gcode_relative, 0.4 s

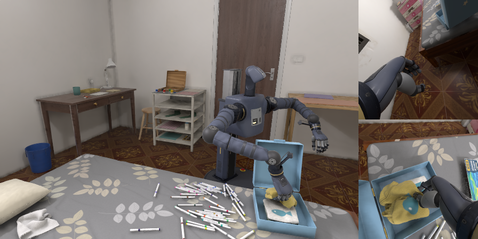R 502 -332 125, -34 37 -87, 90 -14 -41, 0, tips 24 53 120, 21 65 127, 4 49 121, -12 52 122, -28 54 109. L 431 271 177, 6 -6 -100, -77 64 -9, 34, tips 15 -23 124, 21 -71 125, 4 -72 125, -13 -72 122, -28 -74 109. Base. Camera 933 -1333 791, -75 60 -28, 62 78 0

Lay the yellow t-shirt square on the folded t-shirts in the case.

T1 G91 G1 X4.2 Y-8.1 Z-4.8 A-0.5 B0.0 C-0.5 S0.0
T2 G91 G1 X0.0 Y0.0 Z0.0 A0.0 B0.0 C0.0 S33.3
